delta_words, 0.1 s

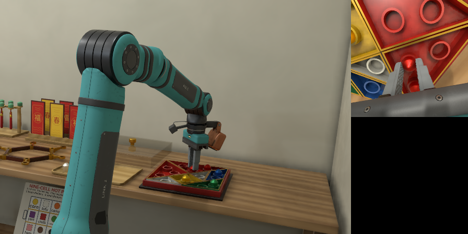R 92 424 1400, 0 100 0, -42 0 91, 24. Camera 468, 1 18 98, 100 -7 0

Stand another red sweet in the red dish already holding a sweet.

R down 1 tipaway 0 open 7
